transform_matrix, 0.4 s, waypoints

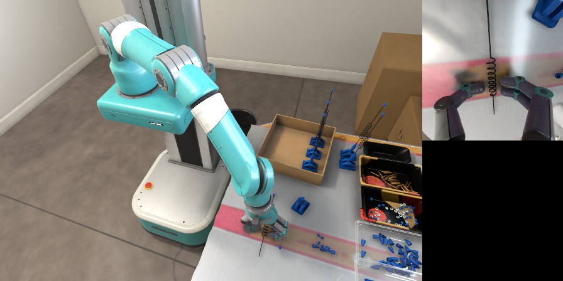R 332 481 1, 0 17 -99, 0 99 17, 21, tips 0 -18 107, 10 18 109, -10 18 109. Camera 633 515 659, -62 -31 -72, -35 93 -10
matrix: -1.000 0.002 0.001 0.332 0.002 0.985 0.172 0.481 0.000 0.172 -0.985 0.001; gripper: 0.021; thumb: 0.000 -0.018 0.107; index: 0.010 0.018 0.109; middle: -0.010 0.018 0.109

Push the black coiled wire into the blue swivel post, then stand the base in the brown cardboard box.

matrix: -1.000 0.002 0.000 0.333 0.002 0.985 0.174 0.482 0.000 0.174 -0.985 -0.002; gripper: 0.012; thumb: 0.000 -0.014 0.108; index: 0.010 0.013 0.109; middle: -0.010 0.013 0.109
